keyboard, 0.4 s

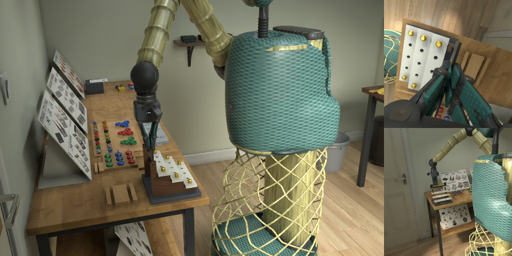R -155 515 1204, 0 100 0, -96 0 -27, 3. Base. Camera 711, -1 36 93, 100 3 0

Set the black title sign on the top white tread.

> d1 f18 l1 x3
